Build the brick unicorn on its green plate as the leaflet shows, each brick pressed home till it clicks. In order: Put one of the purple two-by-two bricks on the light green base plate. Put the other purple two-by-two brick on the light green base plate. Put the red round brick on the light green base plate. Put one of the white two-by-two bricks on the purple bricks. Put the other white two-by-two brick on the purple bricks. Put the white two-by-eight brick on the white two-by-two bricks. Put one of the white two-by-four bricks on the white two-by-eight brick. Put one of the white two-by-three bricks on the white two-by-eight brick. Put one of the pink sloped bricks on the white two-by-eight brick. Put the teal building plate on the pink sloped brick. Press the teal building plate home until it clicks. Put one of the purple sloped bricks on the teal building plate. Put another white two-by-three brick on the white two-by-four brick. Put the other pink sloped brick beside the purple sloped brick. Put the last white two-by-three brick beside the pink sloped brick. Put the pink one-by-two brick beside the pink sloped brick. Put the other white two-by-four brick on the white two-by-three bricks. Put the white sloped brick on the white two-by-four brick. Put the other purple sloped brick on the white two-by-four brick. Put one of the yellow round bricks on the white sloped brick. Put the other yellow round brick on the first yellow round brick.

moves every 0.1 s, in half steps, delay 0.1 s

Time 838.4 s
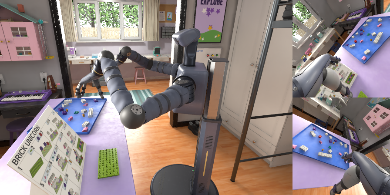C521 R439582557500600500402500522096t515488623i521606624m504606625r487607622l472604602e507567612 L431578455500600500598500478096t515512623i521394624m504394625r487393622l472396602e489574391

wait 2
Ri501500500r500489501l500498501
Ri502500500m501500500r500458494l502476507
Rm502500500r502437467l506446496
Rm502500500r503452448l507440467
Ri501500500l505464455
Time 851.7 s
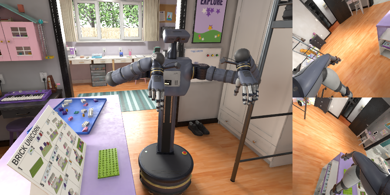C521 R518582441500600500495500400096t515488623i524605624m506606625r490540567l478539560e452567498 L620578451500600500505500600096t515512623i521394624m504394625r487393622l472396602e672574519

R505504503503500492500
R508506505505502489500
R511510509507504485500e492502505
R514512511508504479500e486506507
R519510512512504474500e490514505
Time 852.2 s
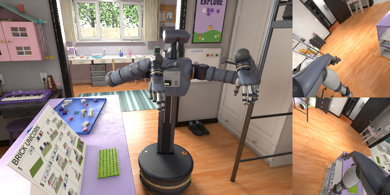C521 R520584443510599504494505400096t515488623i524605624m506606625r490540567l478539560e451568499 L620578451500600500505500600096t515512623i521394624m504394625r487393622l472396602e672574519

R523510517514504471500e490514505
R523510520516506468500e485518509
R525508521519510462500e481518511
R528504523523512460500e484520511
R528498527528512456500e482522513
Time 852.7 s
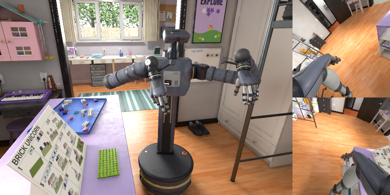C521 R528587448541590517491523403096t515488623i524605624m506606625r490540567l478539560e447572501 L620578451500600500505500600096t515512623i521394624m504394625r487393622l472396602e672574519

R528492530530514453500e478522517
R527488529535516449500e477524518
R525480528541520448500e475524520
R521470527544522445500e478522519
R515462524550522444500e472524525
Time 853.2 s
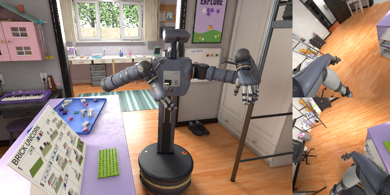C521 R537582456577557530494553415096t515488623i524605624m506606625r490540567l478539560e442578505 L620578451500600500505500600096t515512623i521394624m504394625r487393622l472396602e672574519

R508454521557524441500e475522524
R501446517562524440500e472526529
R492442509568524439500e473528530
R478438500572526439500e471526534
R467438493578524438500e473526535
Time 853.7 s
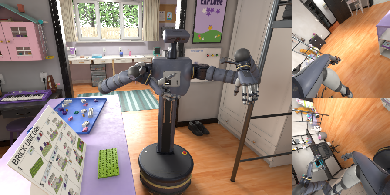C521 R539564460597482518524589460096t515488623i524605624m506606625r490540567l478539560e435585513 L620578451500600500505500600096t515512623i521394624m504394625r487393622l472396602e672574519

R456438484581522436500e475524536
R444444476587520434500e472520539
R434452470591518435500
R423460460595514433500
R415472455597512429500
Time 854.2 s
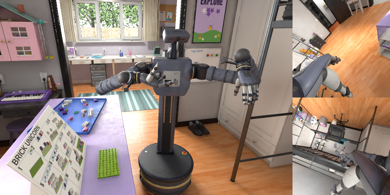C521 R525548453571438468569571515096t515488623i524605624m506606625r490540567l478539560e427590523 L620578451500600500505500600096t515512623i521394624m504394625r487393622l472396602e672574519

R410488455600510429500
R405504456600508426500
R404518458599506423500
R404530460597506422500
R406540466594506420500
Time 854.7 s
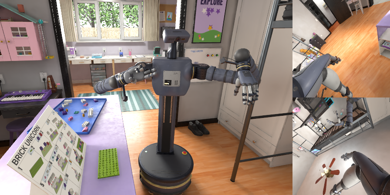C521 R495548438524473407590469532096t515488623i524605624m506606625r490540567l478539560e420593536 L620578451500600500505500600096t515512623i521394624m504394625r487393622l472396602e672574519

R407550471589510419500
R409556480584514423500
R408558489574520433500e489506540
R408556496562526452500e495522537
R414550504546528477500e500530533
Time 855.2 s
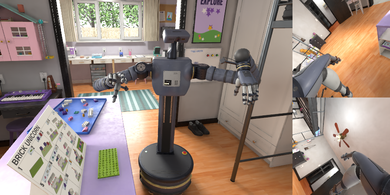C521 R471563432516532406548415479096t515488623i524605624m506606625r490540567l478539560e415593548 L620578451500600500505500600096t515512623i521394624m504394625r487393622l472396602e672574519

R419540512530526498500e504532527
R422534519521522511500e507536526
R422532526519518519500e508534524
R424534534519514522500e509534527
R424536541520510520500e509532530
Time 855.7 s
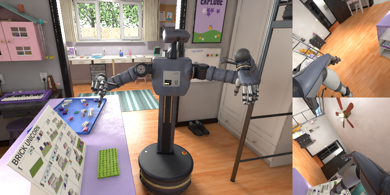C521 R445577438496559420536426443096t515488623i524605624m506606625r490540567l478539560e416601557 L620578451500600500505500600096t515512623i521394624m504394625r487393622l472396602e672574519

R425538547521510516500e509528534
R423538553522512510500e508526536
R419540560524514503500e507520538
R413542566525520497500e506518542
R409542572527526491500
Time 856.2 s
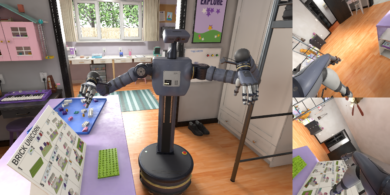C521 R423589453483574436534443425096t515488623i524605624m506606625r490540567l478539560e419609567 L620578451500600500505500600096t515512623i521394624m504394625r487393622l472396602e672574519

R407542578527532484500
R407542583526538481500e509510546
R408538588525542480500e507504549
R413534596523544479500e507502549
R417528601521546478500e508500548
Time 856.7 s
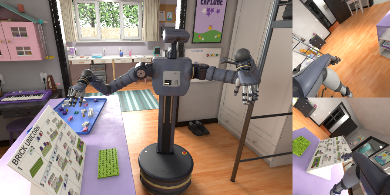C521 R399600478481590461497460408096t515488623i524605624m506606625r490540567l478539560e421613580 L619578451500600500505500600096t515512623i521394624m504394625r487393622l472396602e672574519

R424524601520546480500e507496545
R432520603518546483500e507494545
R439514603515544484500e508494543
R445508600514544485500e507492540
R452504597513542487500e507488538
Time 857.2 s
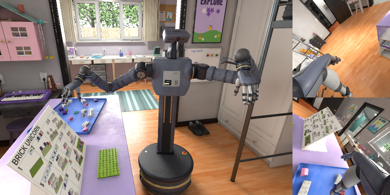C521 R381606507488598483453479414096t515488623i524605624m506606625r490540567l478539560e424613592 L620578451500600500505500600096t515512623i521394624m504394625r487393622l472396602e672574519

R459502595512540489500e507488538
R464500591509538489500e506488535
R469496582508536491500e507488530
R475492577509534494500e506488528
R479492570506530494500e505488525
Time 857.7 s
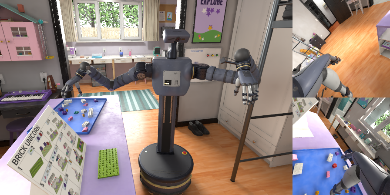C521 R372606532495600494424493435096t515488623i524605624m506606625r490540567l478539560e426610602 L619578451500600500505500600096t515512623i521394624m504394625r487393622l472396602e672574519

R483492563506526494500e505490522
R489490555505524496500e504488519
R491490547504520498500e504490517
R492492538504516498500e501492513
R495494530502514497500e501494510
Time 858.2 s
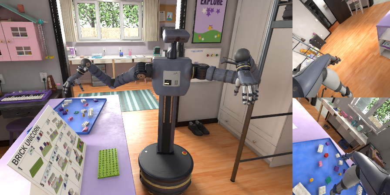C521 R368603548499600499411498454096t515488623i524605624m506606625r490540567l478539560e428607608 L620578451500600500505500600096t515512623i521394624m504394625r487393622l472396602e672574519

R498494522501510498500e502494508
R498496515
R498498506500502500500
R499500502
hold
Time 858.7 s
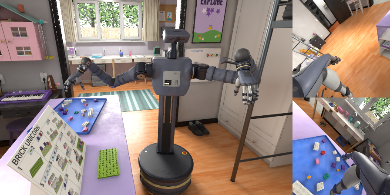C521 R368602552500600499408500460096t515488623i524605624m506606625r490540567l478539560e428606610 L620578451500600500505500600096t515512623i521394624m504394625r487393622l472396602e672574519

hold
R489502498503498499500t500507501i500489501m500493500
R476508497503496499500t500512501i500485501m500488500
R457534494500492500500t500513501i500487500m500488500
R442562491500488500500t500512500i500489500m500488500
R436576492500488500500t500513500i500489500m500488500
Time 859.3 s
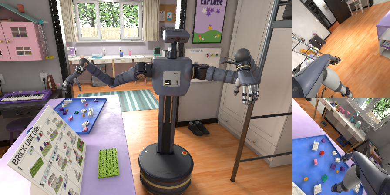C521 R362606552500600501410501457079t515499624i524591625m506595625r490540567l478539560e427606609 L620578451500600500505500600096t515512623i521394624m504394625r487393622l472396602e672574519

R437580491499488502500t500511500i500495500m500488500
R440584490499488502500t500505500i500496500m500495500
R446584492499490502500t500499500i500499500
R461576494499492502500t500504500i500496500m500498500r500500499l501500499e499506490
R476564497t500502500i500499500l501500500
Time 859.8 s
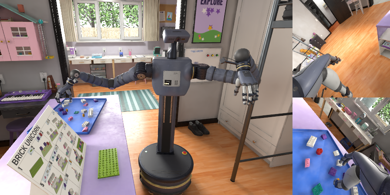C521 R346628549501600501415501447055t515512624i524581625m506582625r490540567l478539560e426608605 L620578451500600500505500600096t515512623i521394624m504394625r487393622l472396602e672574519

R488544500t500505500i500497500m500497500
R497528501t499500500i500501500m500499500
R502516501t500499500i500501500
R500510500t500499500
hold
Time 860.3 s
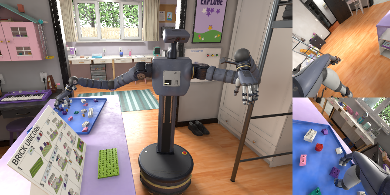C521 R342640549500600500416501446050t515514624i524579625m506579625r490540566l479539559e427610604 L620578451500600500505500600096t515512623i521394624m504394625r487393622l472396602e672574519

R500500500500498500500
hold
hold
R502516501t500504500i500496500m500496500
R503530499t500505500i500495500m500495500
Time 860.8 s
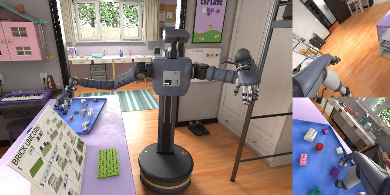C521 R342640549500600500417500445050t515514624i524580625m506579625r490540566l479539559e427610604 L620578451500600500505500600096t515512623i521394624m504394625r487393622l472396602e672574519

R500530500t500505500i500495500m500495500
R500522500t500504500i500495500m500495500
R502512501t500504500i500495500m500495500
Rt500504500i500495500m500495500
R500500500t500504500i500495500m500495500
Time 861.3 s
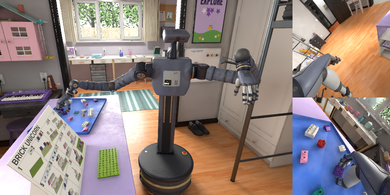C521 R343647549500600500416501445036t515521625i524572625m506571625r490540566l479539559e429612604 L619578451500600500505500600096t515512623i521394624m504394625r487393622l472396602e672574519

Rt500505500i500495500m500495500
Rt500500499i500494500m500495500
Rt500506499i500497499m500497499
Rt501517496i499494498m500494497r500501498l500500498
R500498500t503527492i498491496m500491495r500500497
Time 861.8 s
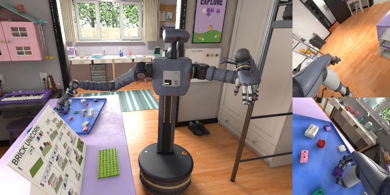C521 R342647549500600500417500445029t515522624i524566626m506566626r490540566l479539559e429613604 L620578451500600500505500600096t515512623i521394624m504394625r487393622l472396602e672574519

R500490500t503527491i498489496m500489495r500500497l500500497
R500480500i498487496m499488495r500500497
R500468500t502525492m499487495r500500497l501501498
R500460500r500500497l501501498
R500466500r500500497l500501498
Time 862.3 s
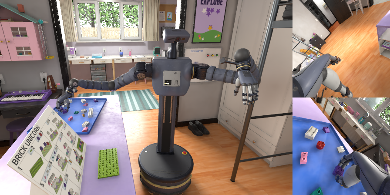C521 R342642549500600500417500445026t515526624i523567625m506566625r490540561l479540556e428611604 L619578451500600500505500600096t515512623i521394624m504394625r487393622l472396602e672574519

R500478500
R500488500r500501497l500500498
R500496500
Rl500501498
Rr499501499
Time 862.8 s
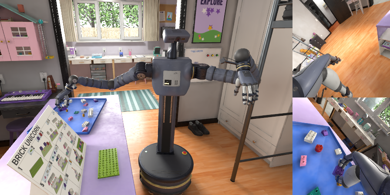C521 R342637549500600500417500445026t515526624i523567625m506566625r491541557l479541552e427609604 L620578451500600500505500600096t515512623i521394624m504394625r487393622l472396602e672574519

hold
Re502508497
Rr500502499e504518486
Re506522480
R505494496e505518482
R514482490
